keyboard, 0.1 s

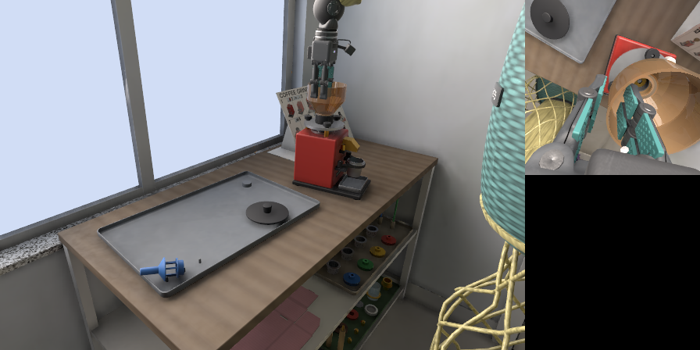R 183 214 1083, -1 100 1, 47 0 88, 27. Base. Camera 1327, 0 42 91, 100 -1 0

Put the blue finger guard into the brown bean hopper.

> a2 r12 s2
